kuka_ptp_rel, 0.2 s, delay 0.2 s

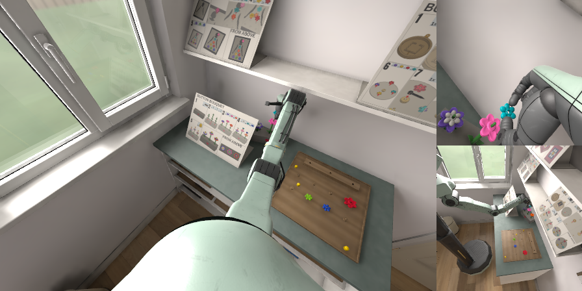R joints 28 51 64 10 -68 -12, 830 -338 1039, 18 -5 -98, 94 -27 19, 13, tips 23 33 129, 24 78 131, 8 53 76, -13 51 68. Torso joints 642. Base. Camera 107 -1 1618, 64 0 -77, 0 -100 0

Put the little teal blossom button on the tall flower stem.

PTP_REL {A1 -0.10, A2 0.44, A3 -1.98, A4 -0.20, A5 0.49, A6 -0.09}
GRIP(0.0)
